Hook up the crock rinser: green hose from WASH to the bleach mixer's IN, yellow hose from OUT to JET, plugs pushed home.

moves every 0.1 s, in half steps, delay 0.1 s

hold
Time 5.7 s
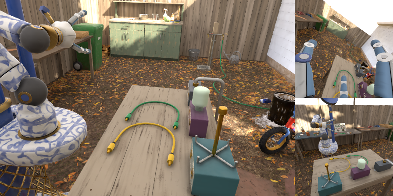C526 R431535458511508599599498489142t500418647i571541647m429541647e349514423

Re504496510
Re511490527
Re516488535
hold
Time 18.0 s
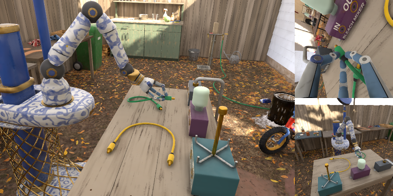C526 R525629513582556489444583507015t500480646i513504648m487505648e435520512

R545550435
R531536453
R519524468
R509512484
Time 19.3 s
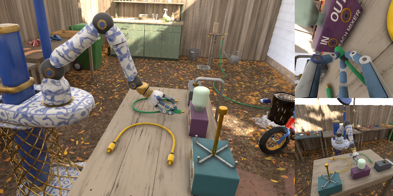C526 R536640500582556489444583507015t500480646i513504648m487505648e448531503

R517500502500502497500
R516500501
R514500500
R513500498
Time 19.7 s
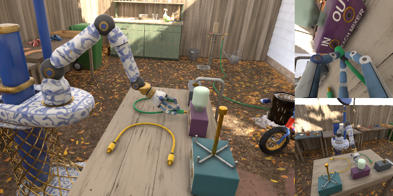C526 R540640500582555489445583508015t500481646i513504648m487505648e450533504

R513498498
R510498498
R510500498
R511500497
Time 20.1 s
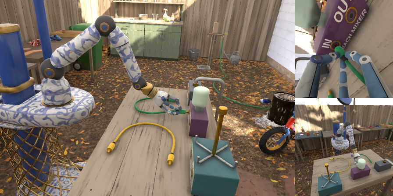C526 R542640500582555489445583508015t500481646i513504648m487505648e451534504

R513498498
R513498498
R518496498
R525494497
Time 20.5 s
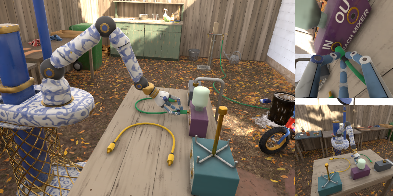C526 R544640500582556489445583508015t500482646i513506648m487506648e451535504

R528492496
R525490497t500493503
R530490495t500489505
R531490494t500490504
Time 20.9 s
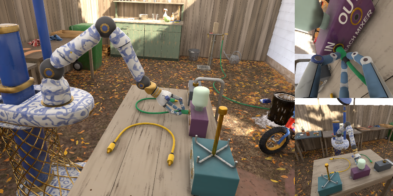C526 R547639500582556489444583508019t500480647i512510648m487510648e452535504

R532490492t500499500
R534490493t500504498e507508487
hold
hold
